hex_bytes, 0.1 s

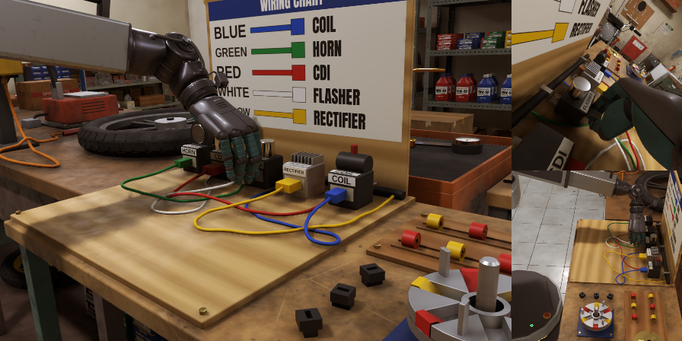R -28 205 755, 11 99 2, 72 -7 -69, 13, tips 14 37 120, 21 64 123, 4 65 123, -13 58 120, -28 60 108. Camera 237, -1 26 97, 100 5 0

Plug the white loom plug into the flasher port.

8017FF800800800800FEE800800800805893821800800800800800800800800800
